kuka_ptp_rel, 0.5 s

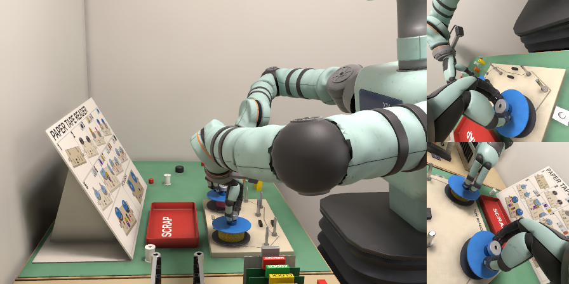R joints 59 81 -63 139 63 -64 72, 409 -186 71, 0 0 -100, 86 51 0, 32, tips 12 17 105, 18 61 106, 3 62 105. L joints 88 43 -81 102 126 -59 -31, 411 -14 71, 0 1 -100, 38 92 1, 24, tips 13 -22 103, 18 -58 105, 3 -59 105. Torso joints 204. Base. Camera 530 802 438, -9 -97 -25, -100 8 3

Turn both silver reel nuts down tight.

R: PTP_REL {A1 0.07, A2 -0.09, A3 -0.02, A4 -0.16, A5 0.12, A6 0.00, A7 -0.10}
L: PTP_REL {A1 7.45, A2 4.52, A3 -10.84, A4 12.57, A5 -37.48, A6 18.13, A7 51.77}
L: GRIP(24.1)
L: SET_thumb({thumb_x -0.4, thumb_y 1.3, thumb_z 0.8})
L: SET_index({index_x 0.2, index_y -1.0, index_z 0.6})
L: SET_middle({middle_x 0.0, middle_y 4.2, middle_z 1.0})
